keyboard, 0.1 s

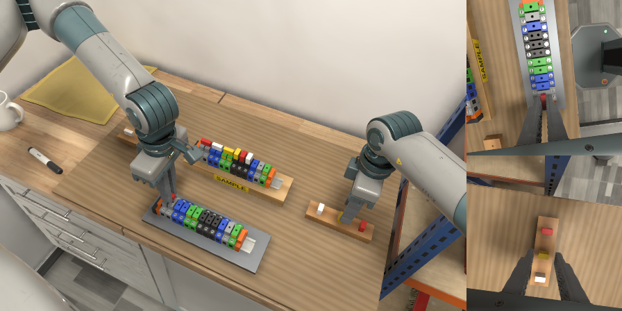R 292 667 394, 0 100 0, -43 0 -90, 39. L -124 641 415, -1 100 0, -42 0 -91, 9. Base. Camera 748, 3 77 64, 100 -4 0

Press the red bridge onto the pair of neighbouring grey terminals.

L> a1 f2 s1 x9
